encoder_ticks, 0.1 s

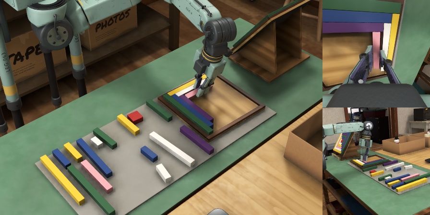R joints -78 105 90 93 -108 -103 77, 629 274 847, -25 1 -97, -97 5 26, 17. Torso joints 569. Base. Camera 1419 -580 1769, -57 50 -66, 66 75 0
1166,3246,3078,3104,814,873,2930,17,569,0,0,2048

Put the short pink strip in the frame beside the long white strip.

1165,3246,3077,3106,813,874,2928,32,569,0,0,2048
